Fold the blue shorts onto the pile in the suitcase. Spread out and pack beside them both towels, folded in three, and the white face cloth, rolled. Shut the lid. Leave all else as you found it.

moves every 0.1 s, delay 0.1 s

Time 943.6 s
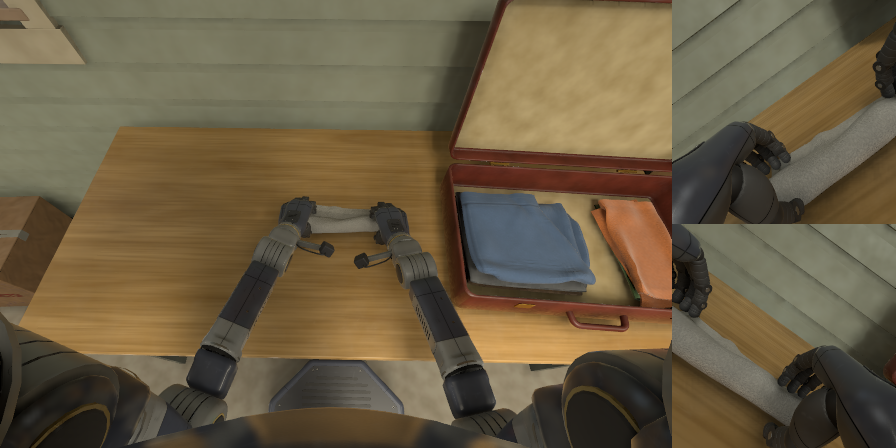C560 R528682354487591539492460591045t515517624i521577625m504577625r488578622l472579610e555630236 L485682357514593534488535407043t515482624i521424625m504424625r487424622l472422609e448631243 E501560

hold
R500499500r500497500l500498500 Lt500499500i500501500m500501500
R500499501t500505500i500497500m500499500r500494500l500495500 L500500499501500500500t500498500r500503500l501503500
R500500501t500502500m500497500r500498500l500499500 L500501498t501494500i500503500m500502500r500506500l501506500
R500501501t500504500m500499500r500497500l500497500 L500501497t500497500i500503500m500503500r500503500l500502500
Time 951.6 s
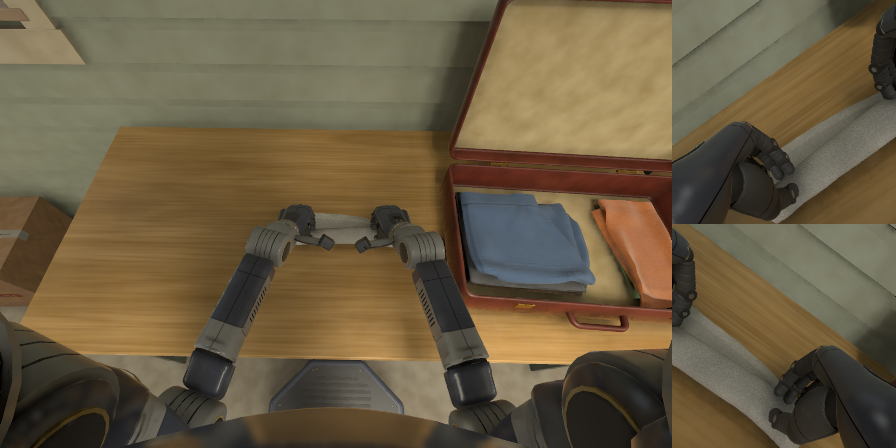C560 R528678348486598512491487599011t515534624i521561625m504560625r488560622l472561609e555631240 L485679347514599508488510401006t516462623i521443624m504440625r487443622l472441610e448631244 E501560

R500501501489500500500t501513496i500495498m500497498l500497500 L500500502489500500500i500503499
R500500502487500500500t501511496 L501500502487500500500t501495499i500503499m501502500r500502499l500502500
R500501502486500500500t500506498r500499500 L501500501487500500500t500497499
R500500502486500501500t500501500i500499500 L500501501487500500500t500499500r500502500
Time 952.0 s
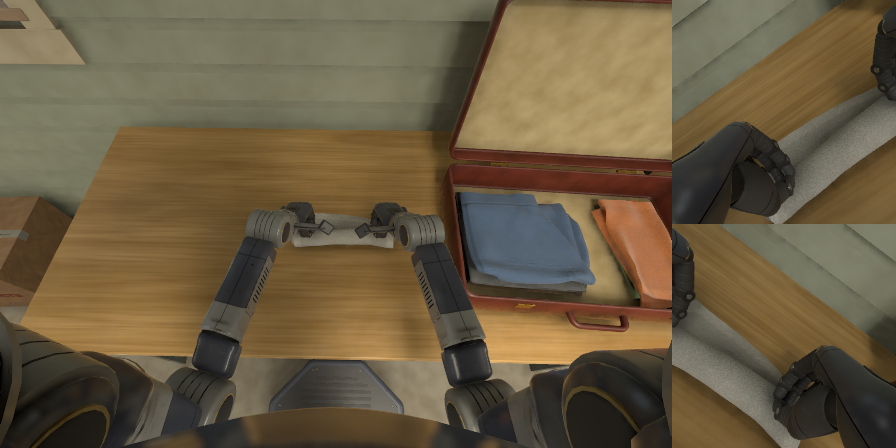C560 R528679348486599497491502600000t516545621i521557624m504557624r488556622l472558609e555631247 L485680348514599493488495401000t516456621i521445624m504443624r487445622l472444610e451631251 E501560

R499500501486500501500 L500500501487500500500t500501501i500502500l500501500
R500500501487500500500m500500501l500499500 L500500501488500500500t499508503i500496501m499498501r500495500l500495500
R500500501489500500500t499490503i500501501m500502502r500504500l500504500 L500500501489500500500
R500499498503500500500i500502501 L500499499503500500500
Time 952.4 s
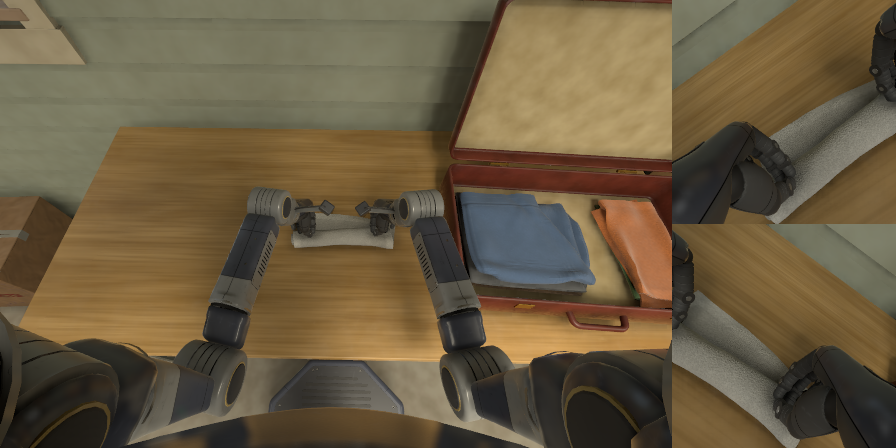C560 R528679348486596477492522597000t516545621i521557624m504557624r488556622l472558609e554629258 L485680348514596474488476404000t515459623i521445625m504444625r487446622l472444610e454629260 E501560

Ri500502501 L500498498m500499500
hold
hold
hold
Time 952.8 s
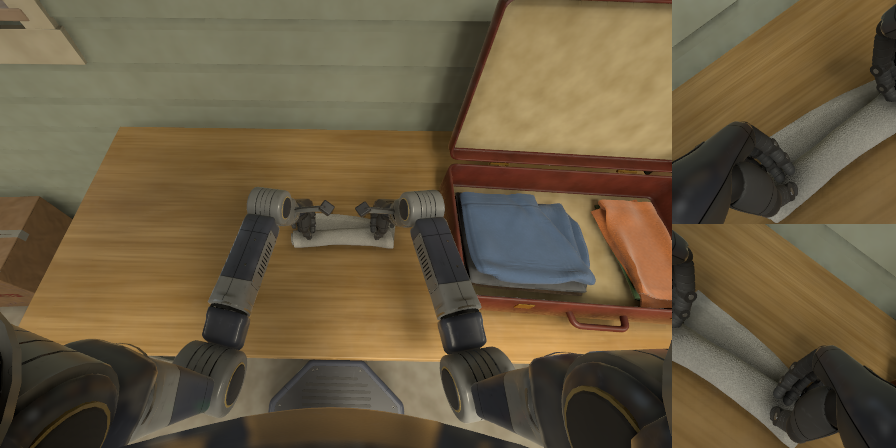C560 R528679348485597479492520598008t515535624i521559625m504559625r488559622l472562609e554630257 L485680348514596477488478403007t515464624i521442625m504442625r487442621l472440610e454630259 E501560

hold
hold
hold
Rt500501500m500499500r500496500l501496500 Lt501498500r501504500l500503500
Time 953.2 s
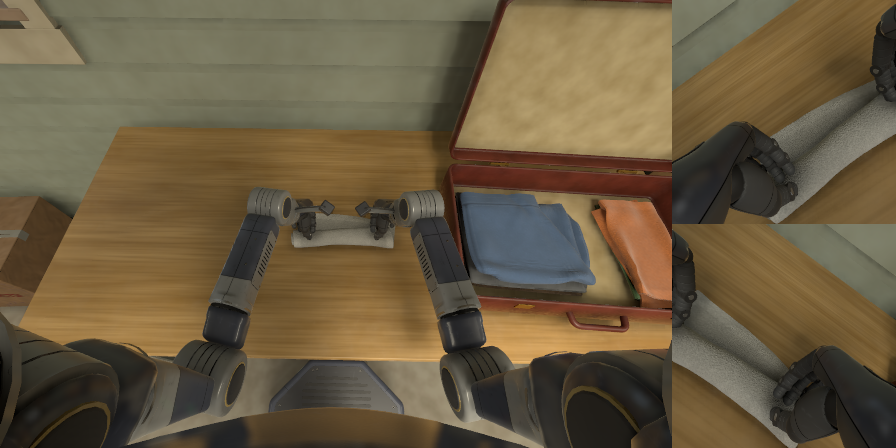C560 R528679348486597479492520598009t515535624i521559625m504559625r488559622l472562609e554630256 L485680347514596477488478403007t515464624i521442625m504442625r487442621l472440610e454630259 E501560

R499500499499500500500t501505498i500498499m500498499r500494500l501494500 L500500498499500500500t501499500r500503500
R499501499498500500500t500501500i500498500m500499500r500499500l500499500 L500501499498500500500t501494498i500502499m500501499r500505500l500505500
R500500499498500500500t500503500i500499500m500499500r500497500l500497500 L500501499497500500500t501491497i500504499m500502499
R500500500498500500500t500499501i500499501r500502500l500501500 Lt500499500i500499500m500499500r500502500
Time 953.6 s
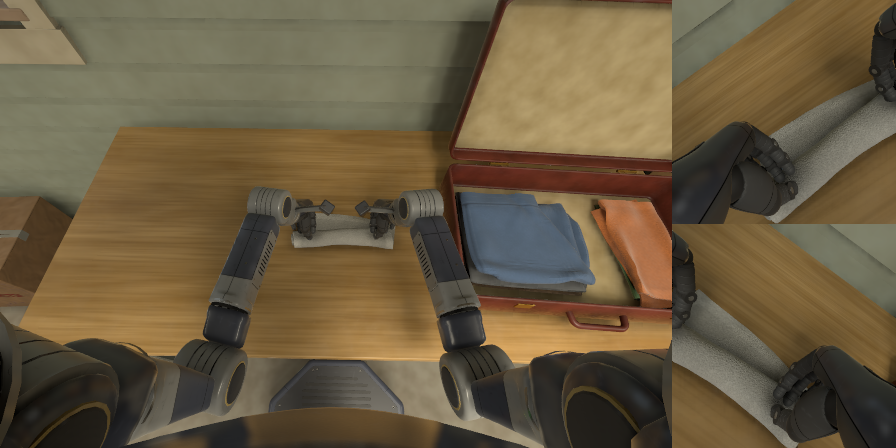C560 R528680348486596478492521597004t515538623i521558625m504557625r488555622l473558609e554630257 L485680347514596475488477403004t515462624i521442625m504442625r487445622l472443610e454629260 E501560

R500500499497500500500t500502500i500499500m500499500r500497500l500496500 L499500499498500500500t500498499i500501500m500500501
R500500499497500500500t501507498i500496499m500497499r500497500 L499500499497500500500t500494498i500503499m500501500
R500500499497500500500t500498500i500501500m500501500r500503500l500503500 L500500499497500500500t499505502i500500501m500500501r500496500l500495500
R500499499496500500500 L500499499497500500500t499507502i500499501
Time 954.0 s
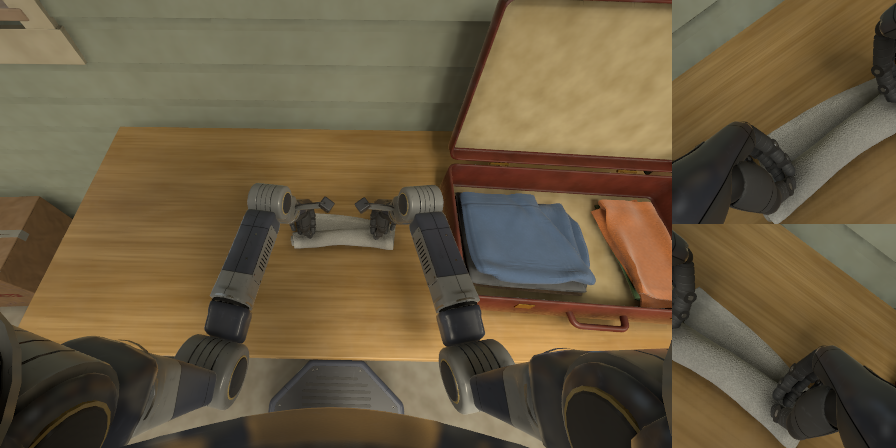C560 R528680348486595473492526596000t516542623i521555625m504555625r488553622l472555609e554629260 L485681347513595471488472405000t516456622i521444624m504443625r487447622l472445610e455629262 E501560

R500499499495500500500t499492502i500505501m500505501r500507500l500507500 L500499498496500500500t500510502i500496501m500497501r500494500l500495499
R499499498495500500500 L500500498496500500500i500497500m500497500l500496500
R499499498496500500500t500495500i500504500m500504500r500504500l500504500 L500500498497500500500i500497500r500496500l500496500
R500499497497500500500t500496500i500503500m500504500r500503500l500504500 L500499497498500500500t500504500i500496500m500497500r500496500l500496500
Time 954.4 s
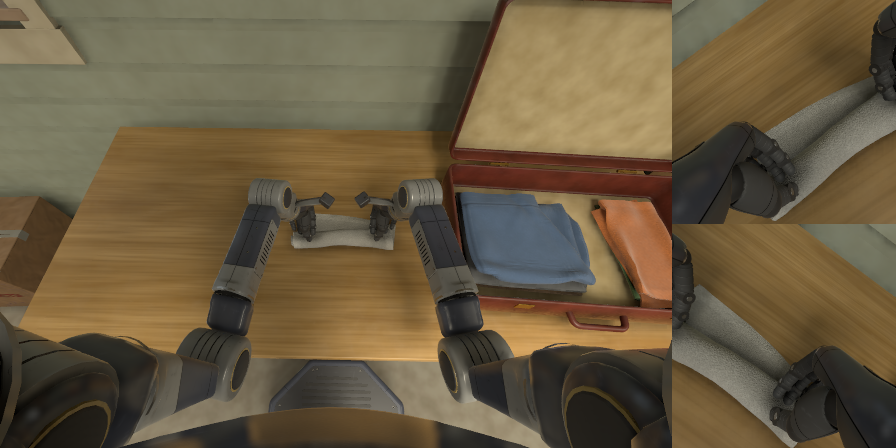C560 R528680347485593467492532594010t515535625i521560626m504559625r488560622l472562609e554628263 L485681347513593466488468406009t515465625i521441626m504441626r487441621l472439609e455628264 E501560

R500500496500500500500m500502500l500502500 L500500495500500500500m500497500
R500500495505500500500t500496500i500504500m500505500r500504500l500504500 L500500495505500500500t500504500i500496500m500496500r500496500l500496500
R500500494510500500500m500505500 L500500494509500500500m500496500
R500501493513500500500t500496500i500504500m500507500r500504500l500504500 L499500493513500500500t500504500i500496500m500494500r500496500l500496500
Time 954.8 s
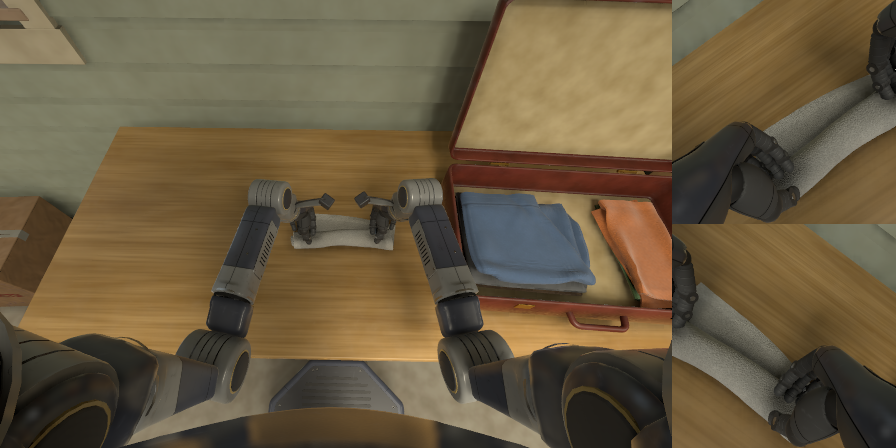C560 R528680346485594468492531595018t515530625i521563626m504563625r488563622l472566609e554629261 L485681345513594467488469406017t515469625i521437625m504437625r487437621l472435609e455629262 E501560

R500501493515500500500i500503500m500506500r500503500l500503500 L499501493515500500500
R500501493516500500500t500496500i500503500m500506500r500504500l500503500 L500501494514500500500t500504500i500496500m500494500r500496500l500496500
R500502494515500500500t500496500i500504500m500505500r500504500l500503500 L500501495514500500500t500503500i500497500m500495500r500497500
R500503495514500499500m500505501l500503500 L500502495513500500500t500503500i500497500m500495500r500497500l501497500
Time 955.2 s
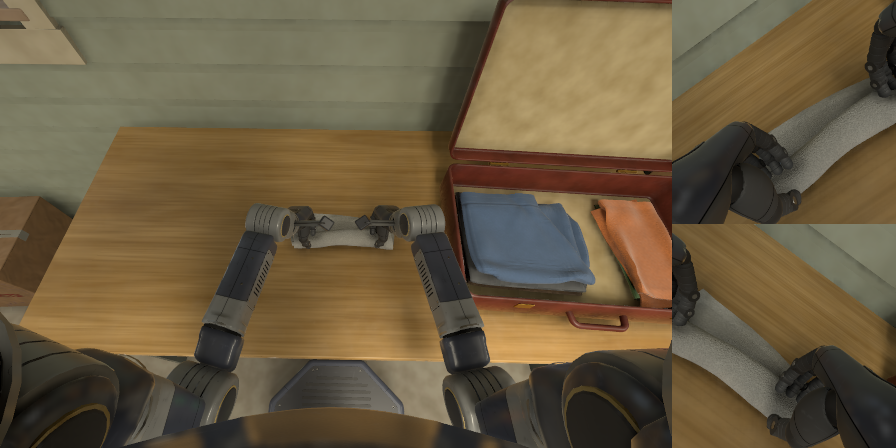C560 R528680344486598489492510599028t514526625i521567625m504570625r487568622l472570609e555631248 L485681344514598487488489401026t515473625i521433625m504431625r487433621l472431609e451631251 E501560

R500502495514500500500t501496500i500504500r500503500l500504500 L500503495512500500500t500503500i500497500m500498500r500497500l501497500
R500502495513500500500m500500501 L500502496512500500500m500501500
R500503495512500500500m500499500r500502500 L500502496512500500500t500502500i500498500m500501500r500498500l500498500
R500503496512500500500t500499500i500501500 L500502496510500499500i500498500
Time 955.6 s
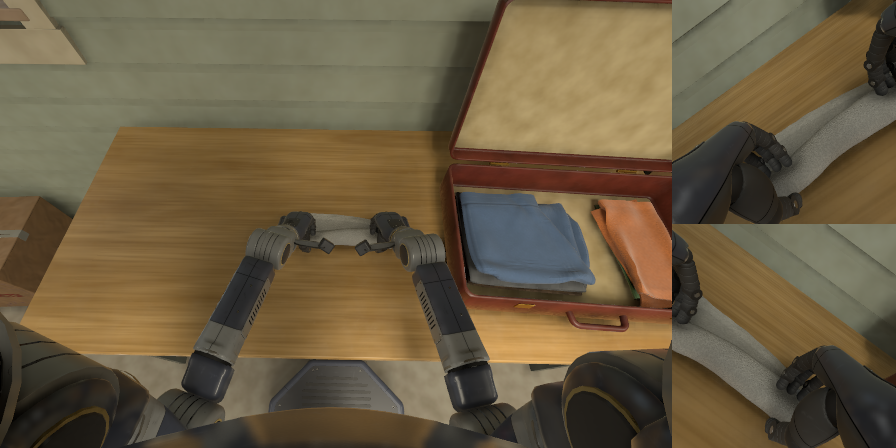C560 R528681343486598512491487599037t515521625i521572625m504574626r487572622l472575609e555630234 L485682343514599508488510401033t515477625i521430625m504428625r487429621l473427609e446630239 E501560

R500503497511500500500t500499500i500501500r500502500l500501500 L499502497509500499500i500499500
R500503497509500500500r500501500 L499502498509500500500
R500503498508500500500 L500502498508500500500t500501500
R500502498507500500500 L500502498507499500500
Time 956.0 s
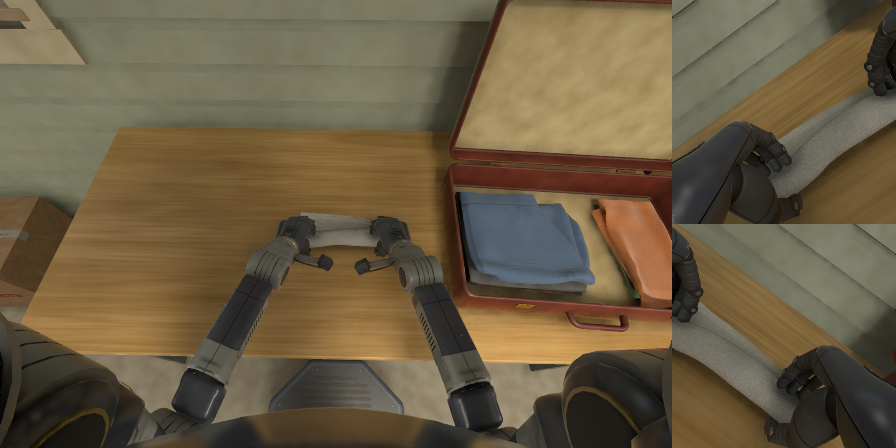C560 R528682343486596525491473596038t515521624i521573625m504574626r487574622l472575609e555629230 L485683343514597520488522403034t515478625i521428625m504428625r487428621l473426609e444630235 E501560

R500501498506500500500 L500502498506500500500
R500502498505500500500 L499502499505500500500
R500501499505500500500 L500501499504500500500
R500500499
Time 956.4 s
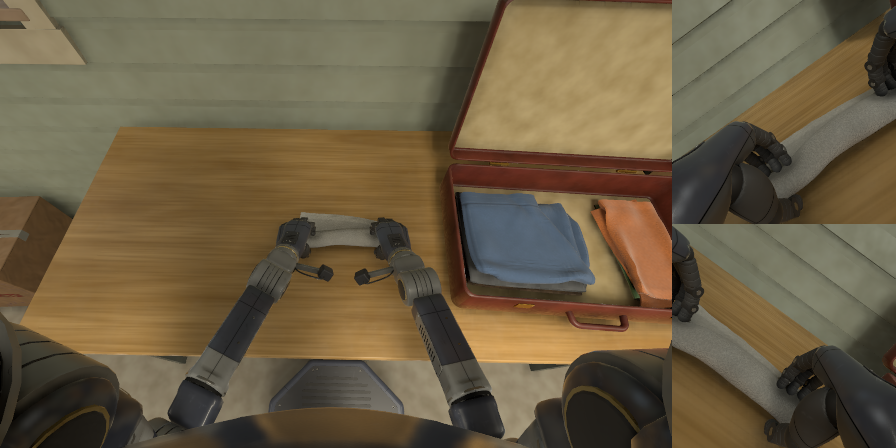C560 R528683343486593534491464593038t515521624i521573625m504574626r487574622l472576609e555628227 L485684343515594529488531406035t515478625i521428625m504428625r487428621l473426609e443629233 E501560

hold
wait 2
R500500500 L500500500
R500500502 L500500501t500499500
R500500503 L500500502
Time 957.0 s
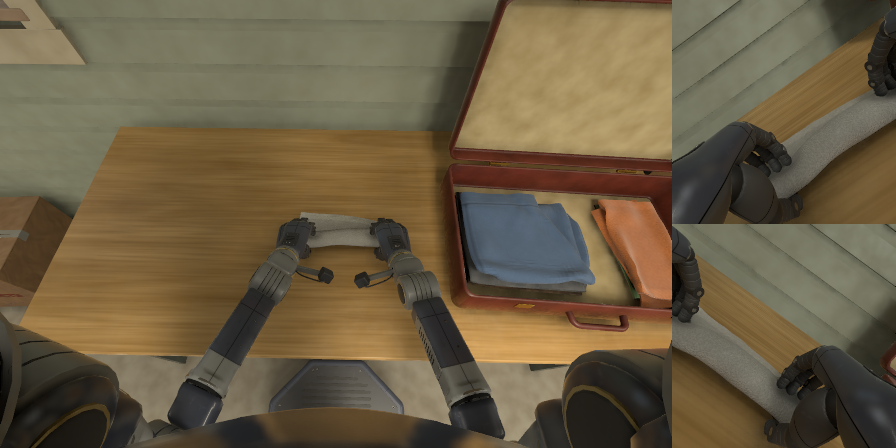C560 R528683343486592537491462592038t515521624i521573625m504574625r487574622l472576609e555628227 L485684343515594531488533406035t515478625i521428625m504428625r487428621l473426609e443629232 E501560

R500501504t500501500i500499500m500499500r500499500l501500500 L500500503t501498500r500503500l500503500
R500501504 L500500504t500499500i500501500m500501500r500501500l500501500
R501501504499500500500t500502500r500496500l500497500 L500500504i500499500m501500500r500502500l500502500
R501501505498500500500t499500500r500499500l500499500 L500500504t500495499i500502500m500501500r500504500l500504500
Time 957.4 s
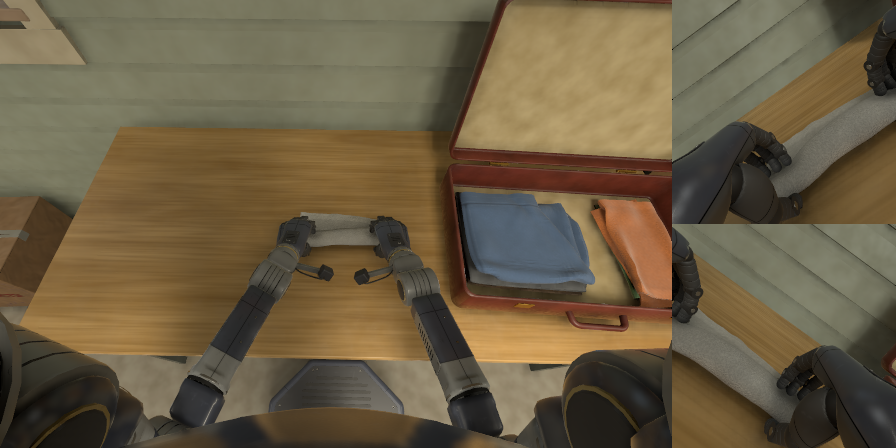C560 R528683345486592536491462592036t515521624i521572625m504572625r487573622l473576609e555629229 L485684344515594531488533406033t515477625i521429625m504428625r487430621l473427609e444629234 E501560

R500501505497500500500t499500500m500499500 L500500504499500500500t501490498i500504499m500502499
R500501506495500500500 L500500504496500500500t501489497i500506499m500503499
R500501506492500500500t500501500i500499500r500498500l500497500 L500500505493500500500t501492498r500502500l500502500
R500501505492500500500r500499500l500499500 L500500505493500500500m500502500l500502500
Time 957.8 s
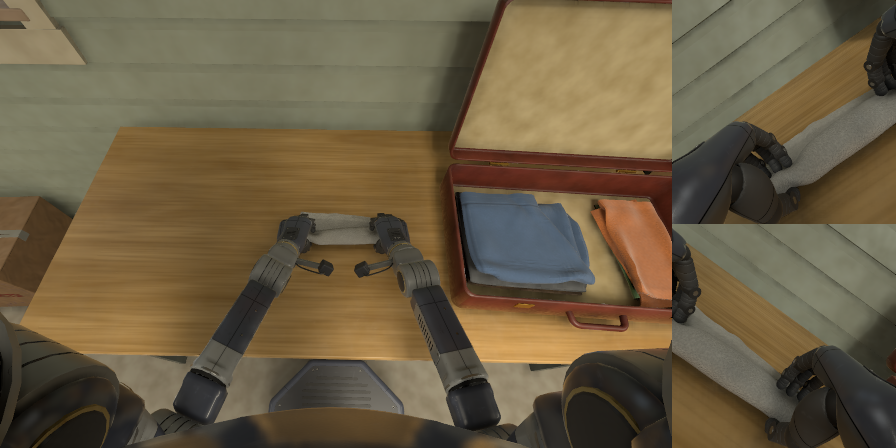C560 R528684347486594532491467594035t515522624i521572625m504571625r487572622l473574609e555630232 L485684346515595528488530405022t516469623i521432625m504430624r487433621l473431609e445630236 E501560

R500501505493500500500r500498500l500498500 L501500504494500500500t500497500i500502500m500502500r500502500
R500501503495500500500t500506499i500497500m500498500r500495500l500495500 L500500502495500500500t500496499i500503499m500502500
R500500502496500500500t501511498i500495499m500497499 L500500501496500500500t500494499i500504500m500503500r500502500l500502500
R500501501496500500500t501515496i500493498m500496499 L500501501497500500500
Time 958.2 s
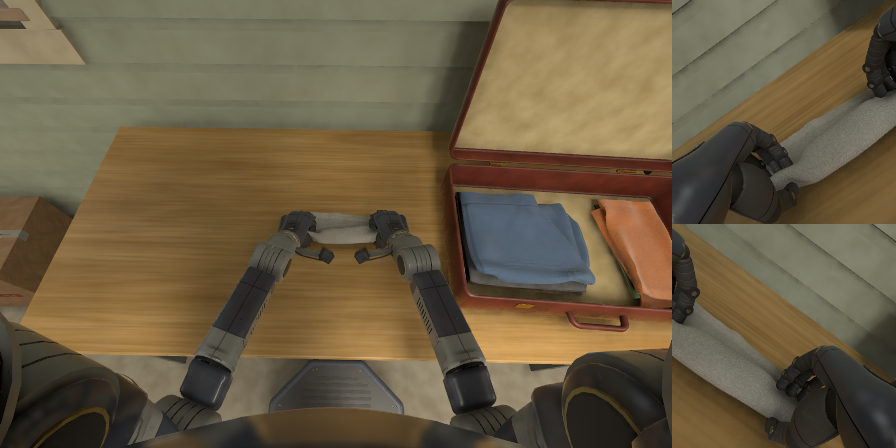C560 R528684349486597521491478597030t515525624i521570625m504570625r487568622l472570609e555630238 L485684348515597518488520403016t516465622i521435624m504433624r487435621l472433609e447630241 E501560

R500502501496500500500i500493498m500496499r500497500l500498500 L500501501497500500500t500495499i500504500m500503500r500502500l500502500
Rt500507498r500497500l500498500 L500501501497500500500t500495499i500505499m500503500r500503500l500502500
R500501500498500500500 Lt499497499i500503499l500502500
Rm500498500 Lt499499501r500503500l500502500
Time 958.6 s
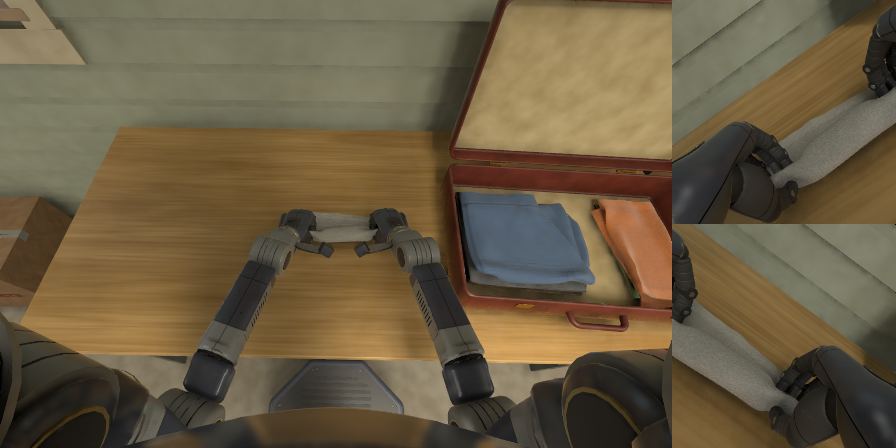C560 R528684350486598517491482598017t516535622i521566624m504567624r487565622l472567609e555630240 L485685349515598515488516402013t516464622i521437625m504434625r487437622l472435609e448630243 E501560

Rt500505499i500496499l500499500 Lt499501501i500501500m500501500
Ri500496500m500498500r500498500 Lt499502501i499500500
Rt500504500l500499500 Ll500501500
Rt499502500l500498500 Lt499501500r500502500
Rt499501500i500497499m500498500r500497500 Lt499501500
R500502498i500497500l500498500 Lt499499500
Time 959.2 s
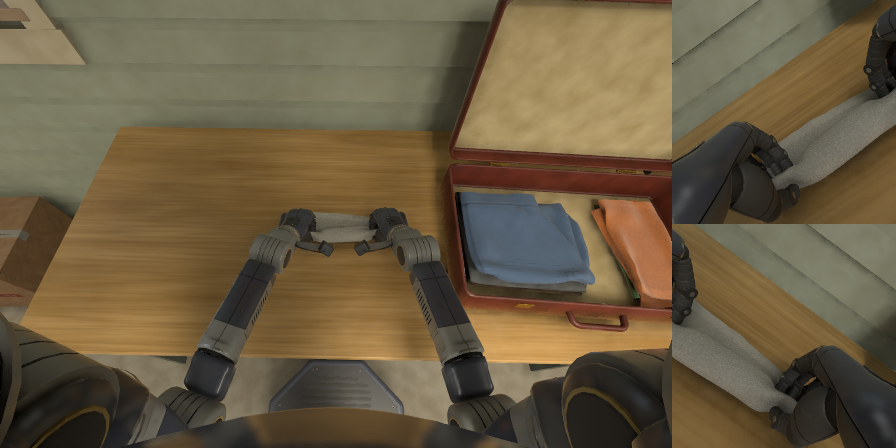C560 R528684350486598516491483598016t516534623i521565625m504566624r487564622l472564609e555631241 L485684349515598514488516402017t516467624i520436625m504435625r487439622l472438609e448631243 E501560

Rt500506498i499495499m500497500 Lt499494499i500503500m500502500
Rt500508498i499494499m500496500 Lt500489497i500505499m500503499
Rt500509497r500498499 Lt500488497i500506499m500504499
Rt500508498i500494498m500496499l500499500 Lt500489497l500501500
R500502498t500508498i500493498r500497499 Li500506499m500504499r501502499
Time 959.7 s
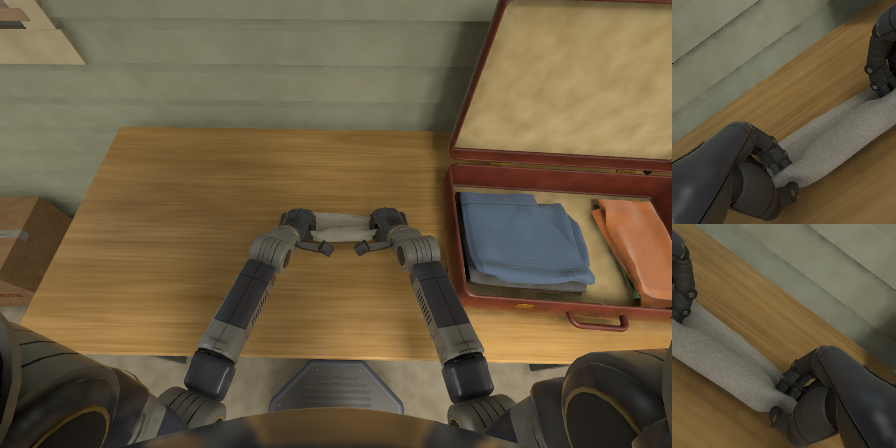C560 R528684350486598516491482598015t516535623i521564625m504565625r487562622l472563609e555631240 L485684349515598514488516402012t517464623i521437625m504436625r487440622l472438609e448631243 E501560

Lt500490497i500507498l500502500
Rr500498500 Lm500505499r500503500
Rt500508498m500496499l500499500 L500501499i500507498r500503500
Rr500498500 Li500507498
L499501498l500501500
Rt500509497 Lt500489496i500508498
hold
L500501499499500501500
